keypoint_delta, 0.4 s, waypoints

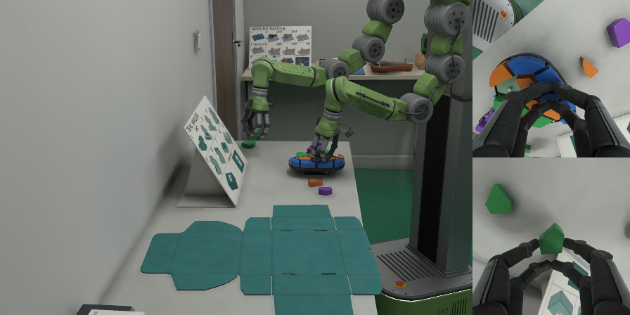R 42 674 2161, -18 97 -15, 66 0 -75, 33, tips 18 -25 146, 18 25 147, -18 6 141, -18 -7 141. L 275 692 1926, -19 97 12, -64 -3 -77, 0, tips 18 6 144, 18 -5 144, -18 -5 147, -18 5 147. Base. Camera 769, -1 34 94, 100 3 0

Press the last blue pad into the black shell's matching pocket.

R497502498509499490490499512t500514496i500479493m500498499r500502499 L499494499504501504503500504t500500501i500502500m500503497r500497497 B500500500
